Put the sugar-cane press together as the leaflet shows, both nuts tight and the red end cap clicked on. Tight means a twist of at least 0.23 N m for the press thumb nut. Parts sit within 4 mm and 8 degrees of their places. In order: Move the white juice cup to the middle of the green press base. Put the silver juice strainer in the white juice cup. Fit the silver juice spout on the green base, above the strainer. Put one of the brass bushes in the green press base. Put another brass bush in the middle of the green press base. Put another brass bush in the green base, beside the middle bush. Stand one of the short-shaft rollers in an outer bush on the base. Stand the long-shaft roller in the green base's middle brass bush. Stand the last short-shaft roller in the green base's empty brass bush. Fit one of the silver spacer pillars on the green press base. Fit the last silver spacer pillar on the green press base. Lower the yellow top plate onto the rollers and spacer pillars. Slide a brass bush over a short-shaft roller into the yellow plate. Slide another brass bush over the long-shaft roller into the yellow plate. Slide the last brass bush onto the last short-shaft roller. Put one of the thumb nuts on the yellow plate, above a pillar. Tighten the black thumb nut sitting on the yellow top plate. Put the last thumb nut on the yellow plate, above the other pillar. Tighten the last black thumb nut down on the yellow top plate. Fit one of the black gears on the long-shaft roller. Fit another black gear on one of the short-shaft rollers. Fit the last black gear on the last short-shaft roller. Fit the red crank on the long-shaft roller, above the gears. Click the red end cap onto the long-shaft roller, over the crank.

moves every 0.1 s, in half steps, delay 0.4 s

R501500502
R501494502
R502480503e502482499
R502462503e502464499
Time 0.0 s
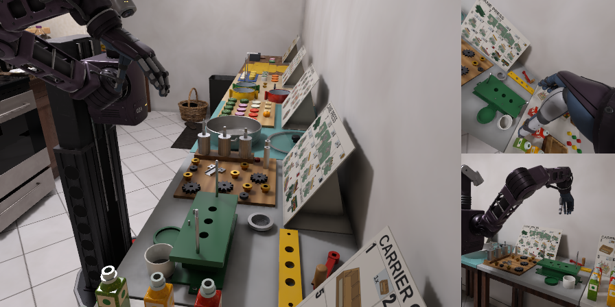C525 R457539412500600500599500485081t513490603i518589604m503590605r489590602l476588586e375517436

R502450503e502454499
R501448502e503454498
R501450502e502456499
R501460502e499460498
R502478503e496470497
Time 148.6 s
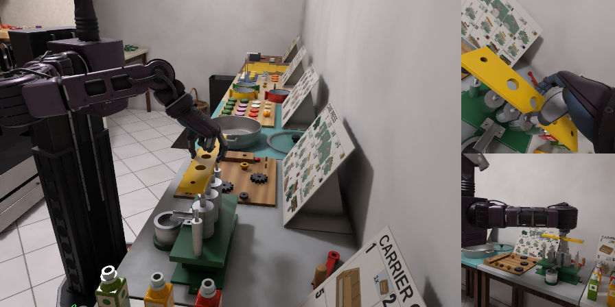C525 R489578416500600500599500485044t513511605i519568606m506568606r492536547l482535543e401543401

R502508508
R501516511
R499516507
R498508505
R497498504
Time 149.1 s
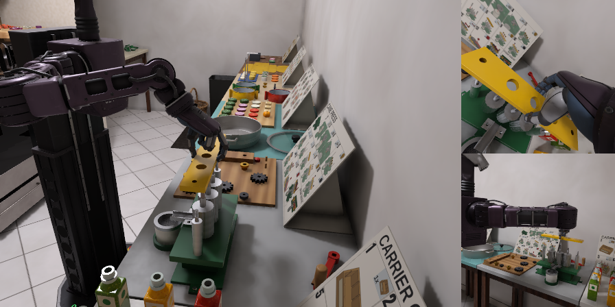C525 R489579417500600500599500485044t512511605i519568606m506568606r492536547l482535543e402543401

hold
hold
hold
hold
R499510503
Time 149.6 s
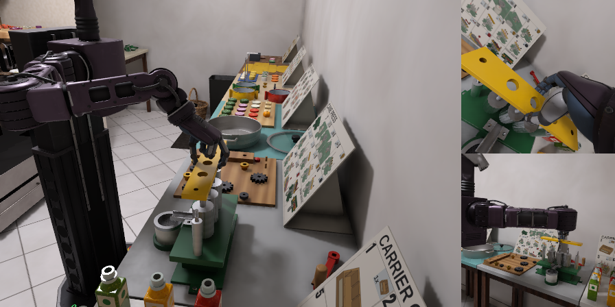C525 R489583418500600500599500485044t512511605i519568606m506568606r492536547l482535543e402545401

R499526503499502498500
R499530503
R499522503
R499508503
R497498504498500501500
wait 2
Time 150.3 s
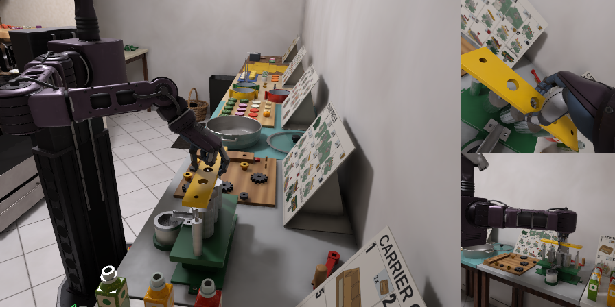C525 R490589418500600499599500484044t512511605i519568606m506568606r492536547l482535543e402548401

hold
hold
hold
hold
hold
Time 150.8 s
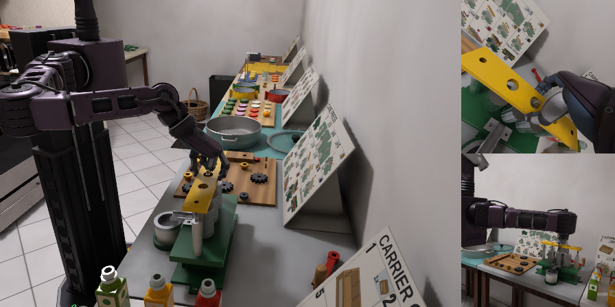C525 R490591418500600499599500484044t512511605i519568606m506568606r492536547l482535543e402548401

hold
R498490505
hold
hold
R497492504
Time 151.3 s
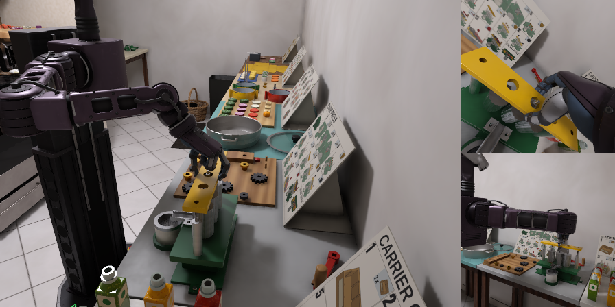C525 R490591418500600499599500484044t512511605i519568606m506568606r492536547l482535543e402548401

hold
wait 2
R496496505
R496502505
R497504504
R499504503
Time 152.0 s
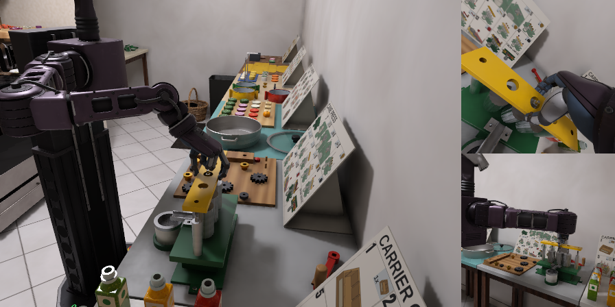C525 R490591418500600499599500484044t512511605i519568606m506568606r492536547l482535543e402548401

R498504505t503537488i499482497m499481494
R498504505
R498504505
R497502504
R497502504
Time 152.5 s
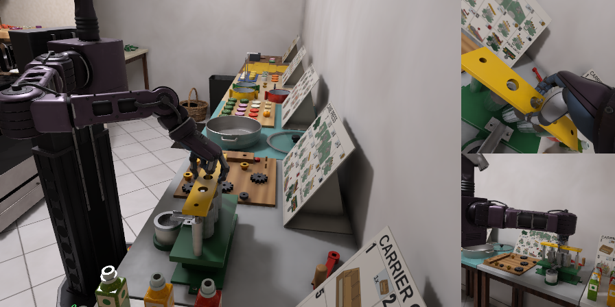C525 R489593418500600499599500484044t512511605i519568606m506568606r492536547l482535543e402549401

R497502504
R497504504
R497504504
R499504503
R499502503
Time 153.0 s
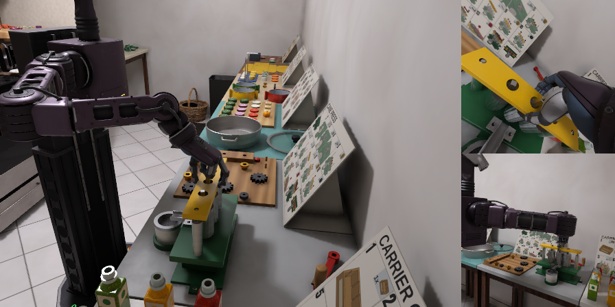C525 R489596418500600499599500484044t512511605i520568606m505568606r492536547l482535543e402550401

R500502504
R498502505
R497500504
hold
hold
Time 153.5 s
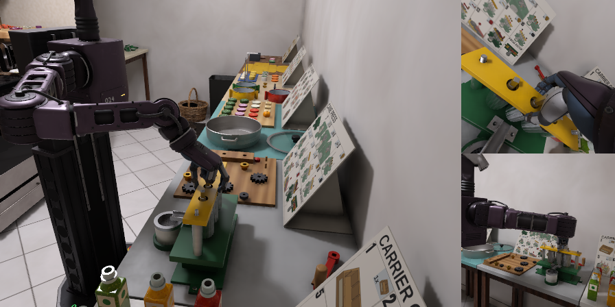C525 R489599418500600499599500484044t512511605i520568606m505568606r492536547l482535543e402552402

R497498504t501520497i499491499m500490498
Rt500499500i500499500m500499500
Rt500498500i500502500m500502500
Rt500496500i500504500m500504500
Rt500489499i500510500m500510500r500499501l500500501
Rt500492499i500510499m500509499r500498505l501498503
Rt500496499i500504499m500503499r500499504l501498505
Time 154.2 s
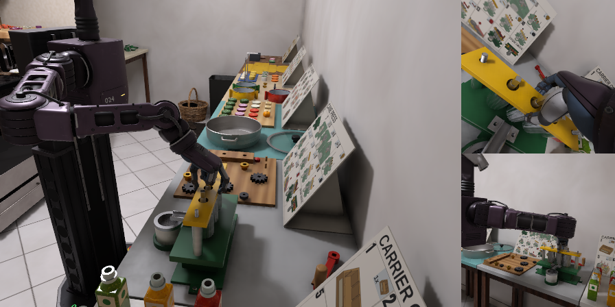C525 R489600418500600499599500484046t512510605i520568606m506568606r492536547l482535543e402552402

Rt500501500i500498499m500498499r500499503l500499503
Rt500502500i500496500r500499504l500500501
Rl500500501
Rt500502500r500500504
Rr500500502
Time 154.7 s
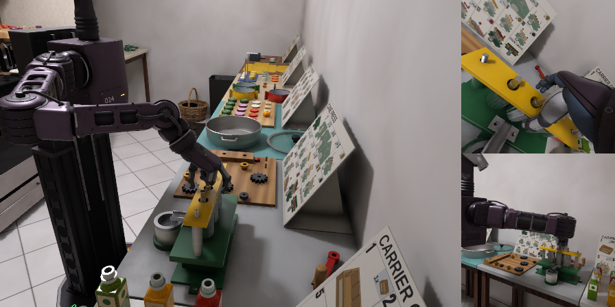C525 R489600418500600499599500484065t512501604i520579605m506578605r492534550l482534545e402552402

Rl500500501
Rl500500501
Rl500499502
R500500500
hold
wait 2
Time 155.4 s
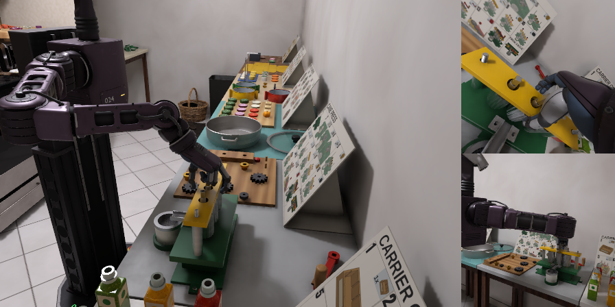C525 R489600418500600499599500484059t512504604i520575605m506575605r492533555l482534548e402552402

R500474504
R501450511e502476499
R508436535499496498500e515470503
R518438564500492500500t500506500i500494500m500495500e532470507
R528460594500488500500
R534484617500486500500m500495500
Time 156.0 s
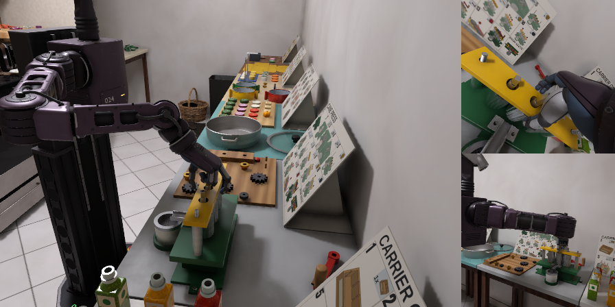C525 R489599418500600499599500484059t512504604i520575605m506575605r492533555l482533550e402552402

R537508626500484500500t500505500i500498500m500498500
R537522626500482500500t501514499i500494500m500494499r500501498l500501499
R535532623500482500500t500504500i500498500m500498500r500501500l501500500e576514545
R532538622500480500500t500497500i500501500r500500501e574516550
R533542619500480500500m500502501l500500501e570524555
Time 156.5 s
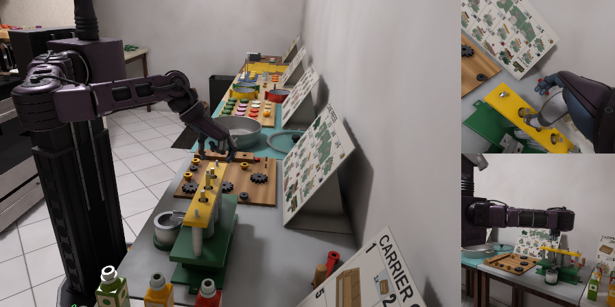C525 R495587439500600499600499493048t512509604i520569605m506570605r492533555l482533550e416547407

R533548619502478499500e570530564
R535550618502478499500e562530566
R533554615502480499500e560536574
R531558616500480500500e557536580
R531562611499482498500
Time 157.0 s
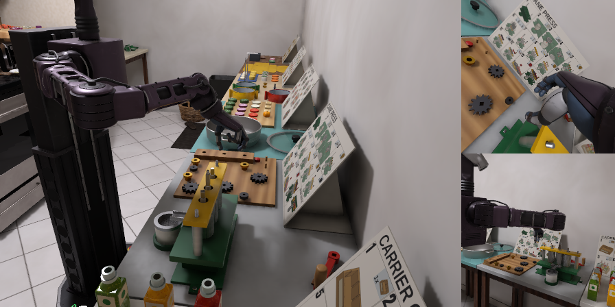C525 R504597471500600499599500511044t512512604i520568605m506568605r492534556l482533550e436552421

R531566609501484497500
R528570603502484499500
R524570587502488499500
R519564570501492497500e509552573
R513552543499494498500e500544553
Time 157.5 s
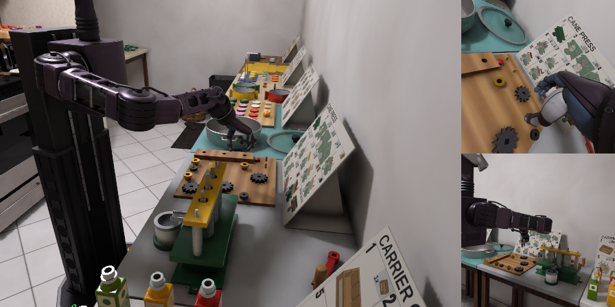C525 R512611497500600499596501527046t512511604i520568605m506569605r492534556l482533550e448560438

R506538519
R501520506
hold
R497500499
hold
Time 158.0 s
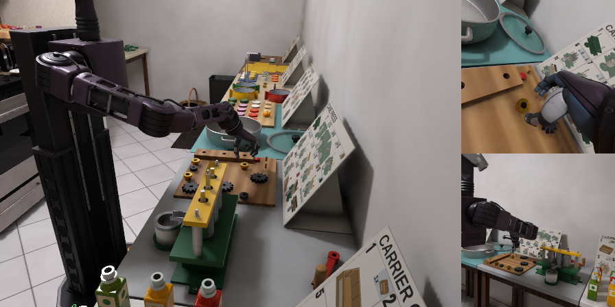C525 R518627518500600499593501537046t512511604i520568605m506569605r492534556l482533550e453572459

hold
hold
hold
hold
hold
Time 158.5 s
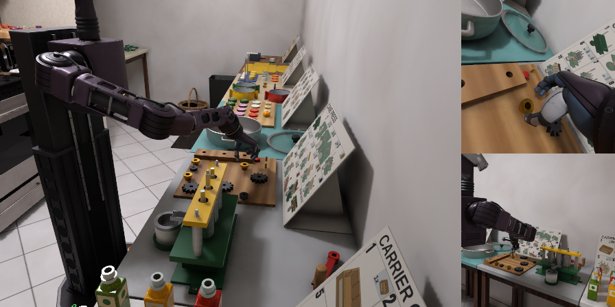C525 R518630519500600499593500537046t512511604i520568605m506569605r492534556l482533550e452574460

R500500500
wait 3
R497508502
R497518502502500499500
R497524502
R497522502
R497516502500498500500
R498512501t500506500i500494500m500494500
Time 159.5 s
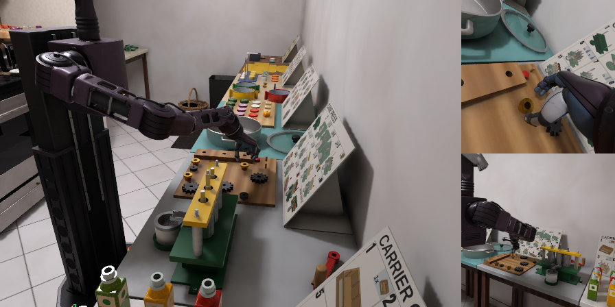C525 R518631518500600499593500537046t512511604i520568605m506569605r492534556l482533550e452575460

Rt500512500i500488500m500488500
R498504501t500512500i500488500m500488500
Rt500502500i500499500m500499499
Rt501506499i500499499m500499499r500500498l500500499
Rt501513497i499495499m499496498l501500498
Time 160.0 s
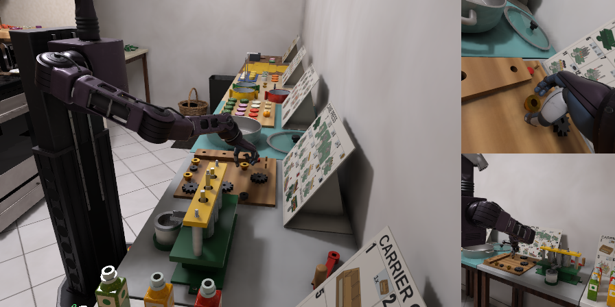C525 R518636518500600500593500538040t513513604i520566605m506566605r492534556l482533550e451577461

Rt502518495i499492498m499492497r500500497
Rt501515495i499492498l501500498
Rt501517495i499489497m500491497r500500498l500500498
Rr500500498l500500498
Rt501516496r500500498l500500498
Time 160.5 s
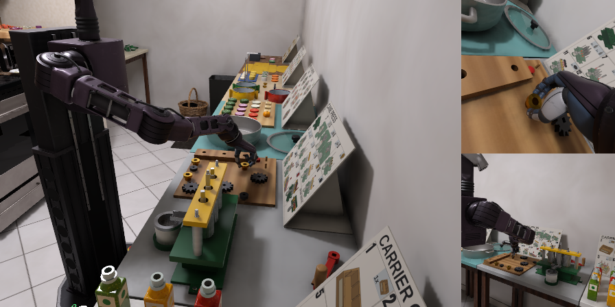C525 R518636518500600500593500538026t513521604i520560605m505559605r492534554l482533549e451577461

R498494501i499490498m500492498r500500498
R497476499
R496452493t502518495r499500498l500501498
R489424469
R482406444
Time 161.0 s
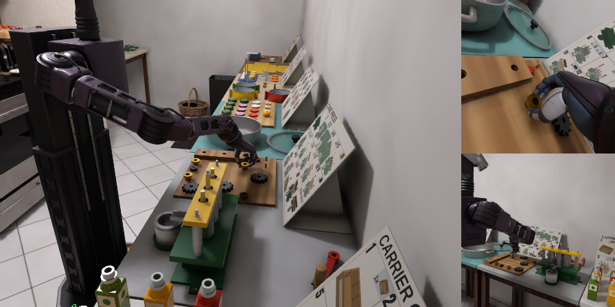C525 R518637518500600500593500538025t512521604i520559605m505558604r492533551l482533546e451577461

R475404422r500501499l500501499e483442409
R469410409e474442405
R467420401e464446408
R467426397
R465428393501502502500r500501499l500500499
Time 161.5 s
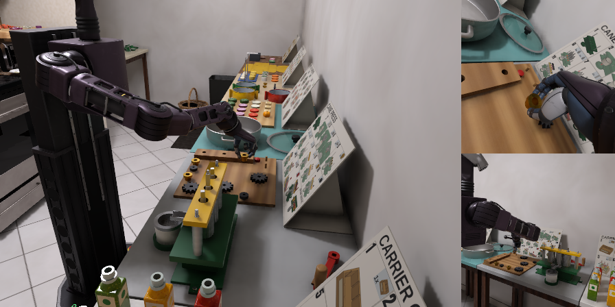C525 R515620510501600500593499538025t512521604i520559605m505558605r491533549l482534544e450567446

R464434392
R464438392
R465442389
R464448387
R463452385e424472447
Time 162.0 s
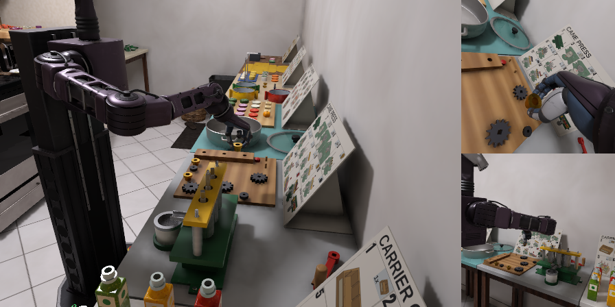C525 R507600484501600501593499537025t512521604i520559605m505558605r492535548l482535543e437556423

R462458384e426474454
R464466383e425480460
R466484395e435494470
R471498413
R481514446
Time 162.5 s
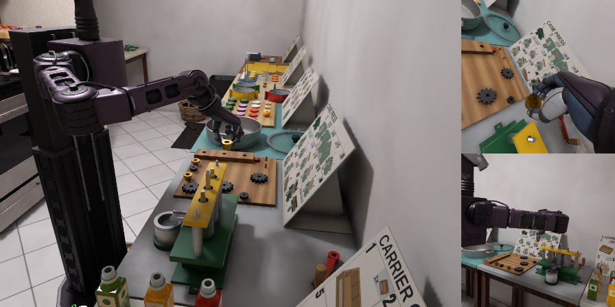C525 R498586454501600501593499537025t512521604i520559605m505558605r492535547l482535543e418549408

R492522474
R499516494
R500506500
hold
hold
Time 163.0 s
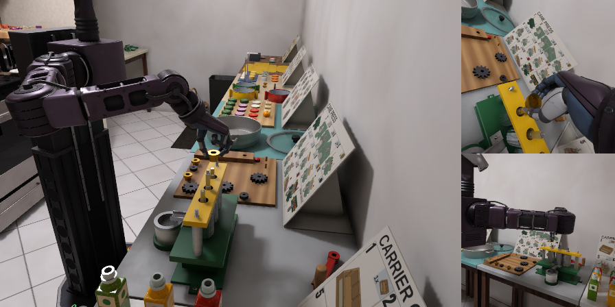C525 R491585431500600501593499537025t512521604i520559605m505558605r492535547l482535543e407550403

hold
hold
hold
R498496505
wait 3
R499502503
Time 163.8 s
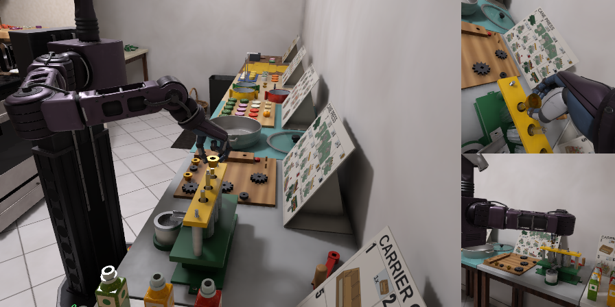C525 R492587430500600501593500537025t512521604i520559605m505558605r492535547l482535543e407550403

R498506505
R497508506499500498500
R497510506
R496510505
R497510504
R499510503
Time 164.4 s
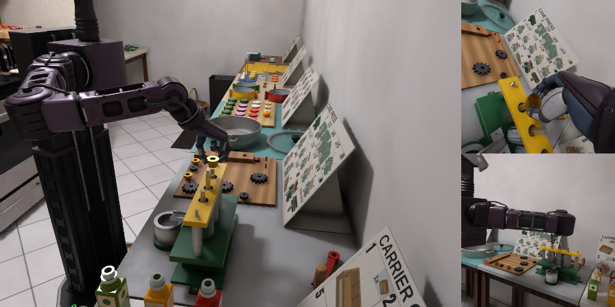C525 R491588431500600501593500537025t512521604i520559605m505558605r492535547l482535543e407550403

R499512503
R499512503
R499510503
R499510503
R499510503
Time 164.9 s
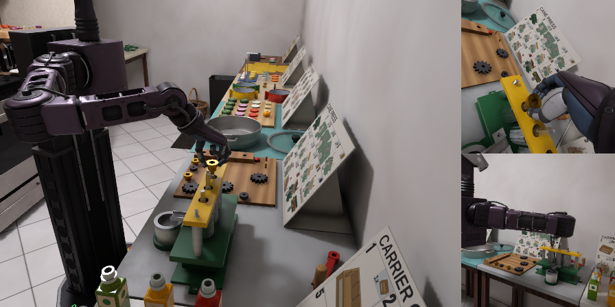C525 R491591431501600500593499537025t512521604i520559605m505558605r492535547l482535543e406552403

R499510503
R499510503
R499510503
R499510503
R499512503
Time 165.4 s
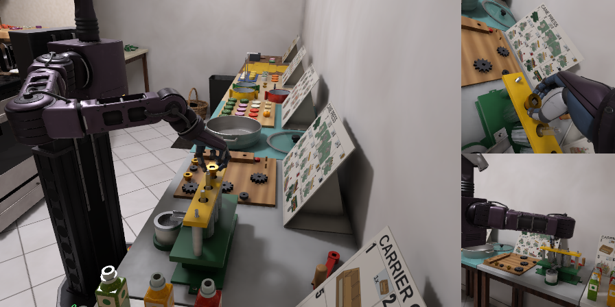C525 R491594431501600501593499537025t512521604i520559605m505558605r492535547l482535543e406553403

R497514504
R499494503
hold
hold
hold
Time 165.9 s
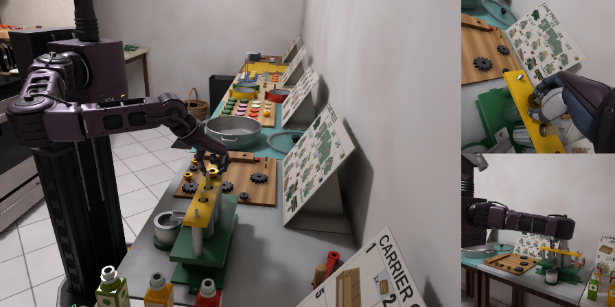C525 R491597431501600500593499537025t512521604i520559605m505558605r492535547l482535543e406555403

hold
hold
R497486504
R498472505498500501500
R497462504
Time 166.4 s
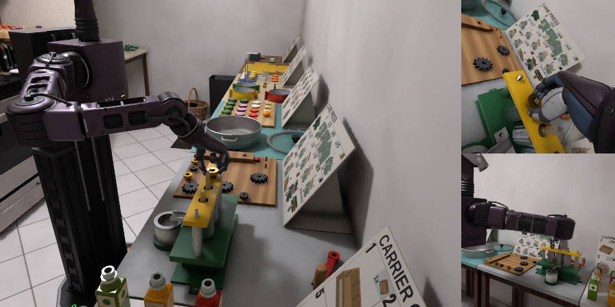C525 R491596431501600500593499537025t512521604i520559605m505558605r492535547l482535543e406554403

R500460504
R499468503
R499478503
R499490503
R499496503
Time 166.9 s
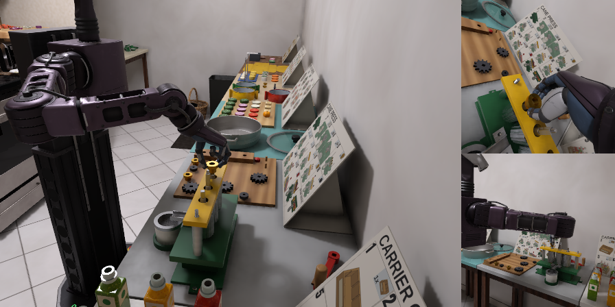C525 R491590431500600500593500537025t512521604i520559605m505558605r492535547l482535543e406552403

hold
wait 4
R499502503
R499506503
R498508501502500499500
R500510500
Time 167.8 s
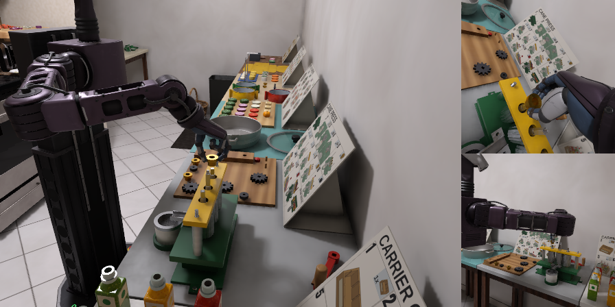C525 R491587431500600500593500537025t512521604i520559605m505558605r492535547l482535543e407550403

R500510500
R499510503
R497510504
R497510504
R499510503
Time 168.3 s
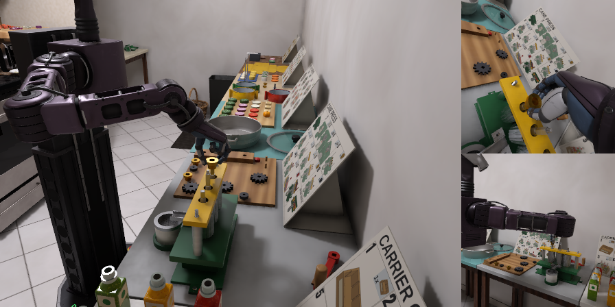C525 R491589431501600501593499537025t512521604i520559605m505558605r492535547l482535543e406552403

R499510503
R499512503
R499510503
R499510503
R499510503
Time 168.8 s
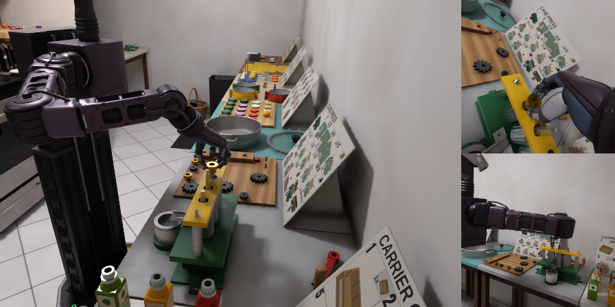C525 R491592431501600501593499537025t512521604i520559605m505558605r492535547l482535543e406553403

R499510503
R499510503
R499510503
R499510503
R497510504
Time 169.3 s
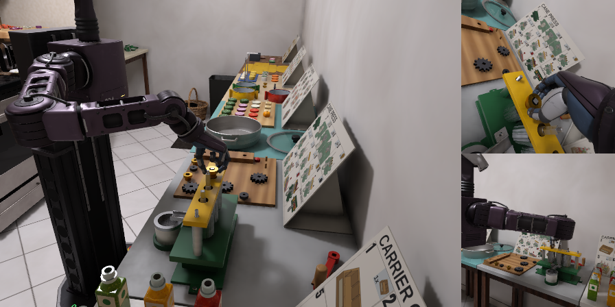C525 R491595431501600501593499537025t512521604i520559605m505558605r492535547l482535543e406555403

hold
hold
hold
R499500503t501511497i499493498m500495498r500501500
Rt500503500i500498500m500499500r500501500
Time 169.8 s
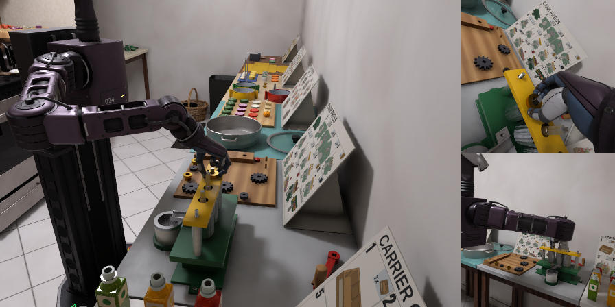C525 R491598431501600501593499537025t512521604i520559605m505558605r492535547l482535543e406556403

Rt500498500i500502500m500502500r500499500
Rt500496500i500504500m500503500r500499500
Rt500493500i500507500m500506500r500499501l500500501
Rt501492500i500506500m500506500r500499503l500499503
Rt501492500i500503500m500504500l501498503
Rt501494500r500499506l501499504
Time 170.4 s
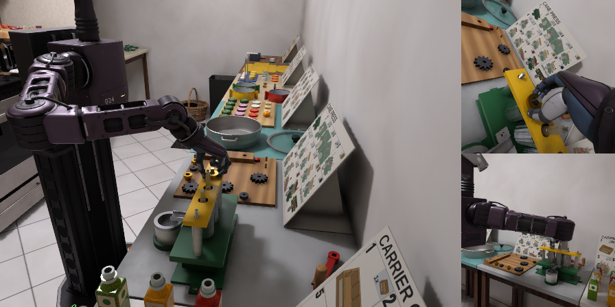C525 R491598431501600501593499537028t512520604i520561605m505560605r492535547l482535543e406556403

Rt500498500
Rt500501500l500500502
R499494503t500499500i499502500m500504500l500500501
R499476503i499503500m500505500r500500501l500500501
R499454510i500502500m500503500l500500501
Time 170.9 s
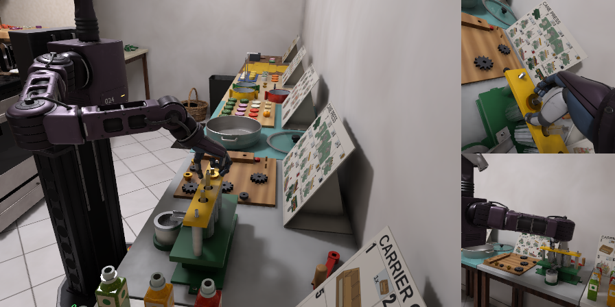C525 R491598431501600501593499537043t513511604i520566605m505565605r492533552l482533547e406556403

R493438536l500500501e507470501
R487432567l500500501e513464502
R482450598l500500501e519474505
R477476618m500499500e532488512
R475498627e541492516
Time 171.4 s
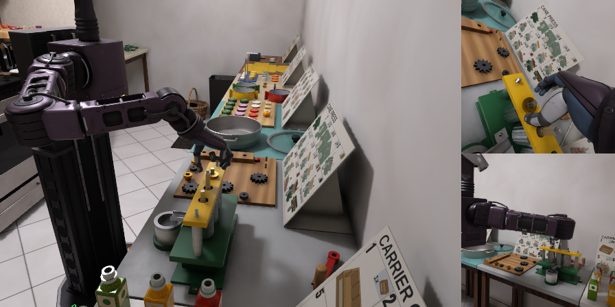C525 R491592432501600501593499536047t513510604i520569605m505569605r492533555l482533549e406554403

R476512628
R477526626
R476532624501500502500
R475540622e572516547
R477544621e578502557
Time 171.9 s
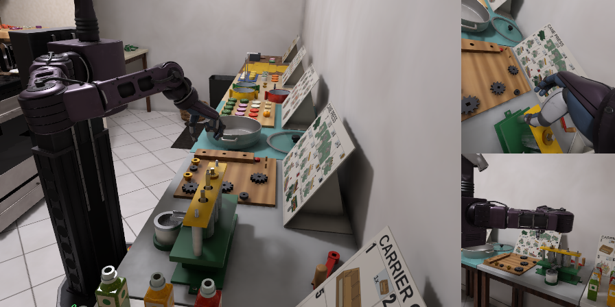C525 R484585463501600500593499536046t513510604i520569605m505569605r492533555l482533550e415548406

R477552618e581494569
R477558614e579492575
R479562609e576490586
R478572604e568520592
R481580596500500500500e553554590
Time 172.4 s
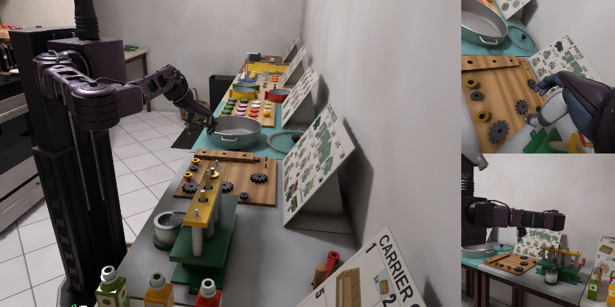C525 R478596494500600500593500536046t513510604i520569605m505568605r492533555l482533550e435550420

R480588587e538572584
R486586568
R490580547
R495562524
R497542511500500500500
